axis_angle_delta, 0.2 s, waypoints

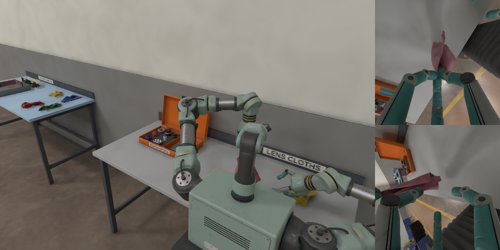R 416 -18 237, 23 74 -64, -66 -36 -65, 65, tips 0 -40 147, 36 20 147, -35 20 147. L 452 179 344, 0 0 -100, -57 -83 0, 0, tips 0 10 144, 6 -5 143, -5 -3 142. Base. Camera -547 -220 966, 72 54 -43, 60 -80 1

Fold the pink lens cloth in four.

right position: 1.2 -0.6 -0.8; rotation: 0.91 -0.38 0.17 9.4; gripper: 6.5; thumb: 0.0 -0.1 0.0; index: 0.0 0.1 0.0; middle: 0.0 0.0 0.0
left position: 1.6 -1.5 0.2; rotation: 0.00 0.01 -1.00 17.6; thumb: 0.0 -1.1 -0.6; index: -1.1 0.7 -0.8; middle: 1.2 0.7 -0.8
base: 0.0 0.0 0.0
